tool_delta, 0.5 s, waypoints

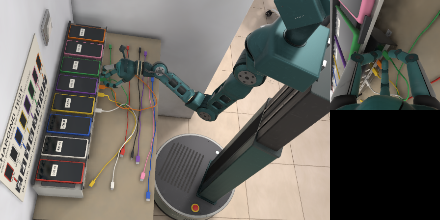R -64 1157 766, -74 67 1, 67 74 -4, 19, tips 0 -17 152, 16 9 152, -16 9 153. Base. Camera 1228, 15 87 47, 99 -17 0

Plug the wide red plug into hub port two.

R499493477500500500499t500500500i500500500m500500500 B500500500
